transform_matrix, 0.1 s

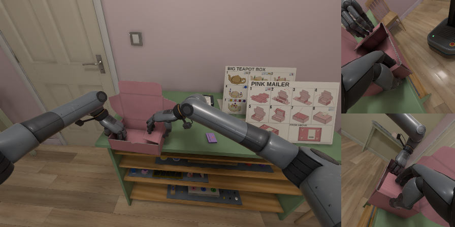R 607 40 894, 5 25 -97, 28 93 25, 49, tips 17 15 123, 27 80 125, 6 79 124, -15 79 121. L 636 253 819, 3 15 -99, 13 98 16, 4, tips 13 -36 122, 24 -55 123, 6 -58 122, -14 -58 120. Base. Camera 136 -4 1321, 82 -2 -57, -3 -100 0
right matrix: -0.959 0.280 0.049 0.607 0.283 0.926 0.249 0.040 0.024 0.252 -0.967 0.894; gripper: 0.049; thumb: 0.017 0.015 0.123; index: 0.027 0.080 0.125; middle: 0.006 0.079 0.124; ring: -0.015 0.079 0.121
left matrix: -0.992 0.127 0.027 0.636 0.130 0.980 0.154 0.253 -0.006 0.156 -0.988 0.819; gripper: 0.004; thumb: 0.013 -0.036 0.122; index: 0.024 -0.055 0.123; middle: 0.006 -0.058 0.122; ring: -0.014 -0.058 0.120
base: 0.000 0.000 0.000

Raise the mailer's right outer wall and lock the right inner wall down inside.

right matrix: -0.975 0.219 0.048 0.612 0.224 0.949 0.222 0.049 0.003 0.227 -0.974 0.868; gripper: 0.050; thumb: 0.017 0.015 0.124; index: 0.026 0.082 0.125; ring: -0.016 0.079 0.121
left matrix: -0.991 0.129 0.022 0.635 0.130 0.979 0.154 0.254 -0.001 0.156 -0.988 0.811; gripper: 0.000; thumb: 0.019 -0.063 0.110; index: 0.023 -0.042 0.118; middle: 0.006 -0.054 0.121; ring: -0.014 -0.054 0.119
